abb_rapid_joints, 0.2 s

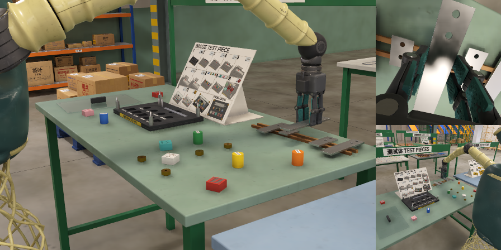R joints 115 16 -5 60 -3 -54 -12, 932 -482 73, 0 0 -100, -5 -100 0, 40. Torso joints 680. Base. Camera -268 -1333 466, 61 75 -27, 77 -64 -3
MoveAbsJ [115.2,16.4,-5.0,59.9,-2.9,-54.3,-12.2], vmax, fine, tool0;
g_MoveTo 39.6;
Set_torso [680.0];
Set_base [0.0,0.0,0.0];

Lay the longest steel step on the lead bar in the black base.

MoveAbsJ [115.4,16.4,-5.1,60.1,-2.9,-54.4,-12.2], vmax, fine, tool0;
g_MoveTo 0.2;
Set_base [0.2,0.0,0.0];
